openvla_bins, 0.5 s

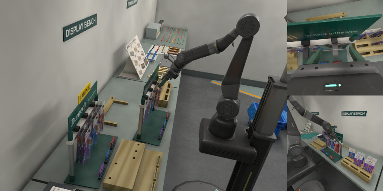R 111 -82 1513, -60 63 49, 26 -43 86, 91. Base. Camera 880, 10 -88 -47

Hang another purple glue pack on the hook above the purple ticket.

161 90 146 128 125 128 212 128 128 128
